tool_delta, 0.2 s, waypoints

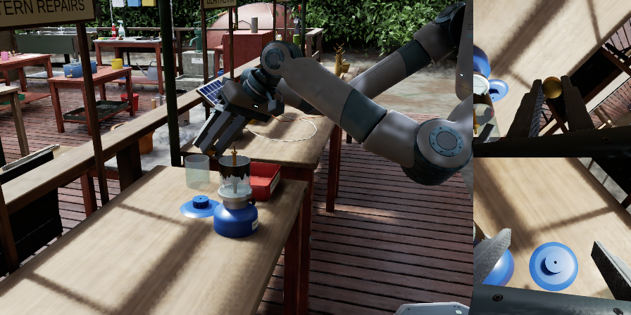R -99 436 1243, -58 74 -35, -52 0 85, 118. L -64 326 933, -59 79 19, -71 -39 -59, 27. Base. Camera 1442, -1 35 94, 100 2 0

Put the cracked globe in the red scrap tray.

R530476453505498495506 L500500500500500500474 B500500500
